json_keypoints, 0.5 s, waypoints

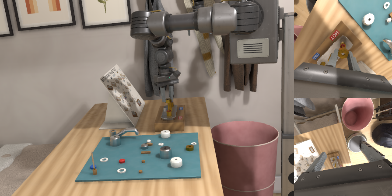R 380 -400 410, -1 0 -100, -97 -23 0, 110. L 452 53 145, 0 0 -100, 71 70 0, 30. Base. Camera -57 1492 575, 38 -89 -26, -92 -37 -10
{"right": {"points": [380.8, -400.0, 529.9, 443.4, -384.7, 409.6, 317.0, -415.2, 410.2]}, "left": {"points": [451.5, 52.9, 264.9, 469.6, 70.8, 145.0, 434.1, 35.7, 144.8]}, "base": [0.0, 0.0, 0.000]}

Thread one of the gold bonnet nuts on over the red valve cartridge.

{"right": {"points": [380.8, -399.8, 530.0, 443.4, -384.5, 409.6, 317.0, -415.1, 410.3]}, "left": {"points": [450.6, 52.9, 251.1, 466.0, 68.0, 131.1, 435.9, 38.3, 131.0]}, "base": [0.2, 0.0, 0.000]}
